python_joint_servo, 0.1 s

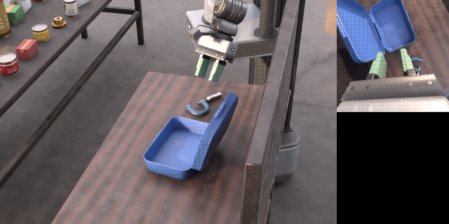R joints -76 37 77 -30 40 56, 271 593 195, 43 37 -82, 63 -77 -2, 35. Torso joints 366. Camera 568 1727 923, -13 -80 -59, -98 19 -4
arm.servo_j([-1.326, 0.653, 1.344, -0.527, 0.705, 0.973])
arm.gripper.move(0.035)
torso.move(0.366)

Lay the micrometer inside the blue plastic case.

arm.servo_j([-1.320, 0.622, 1.488, -0.521, 0.693, 1.103])
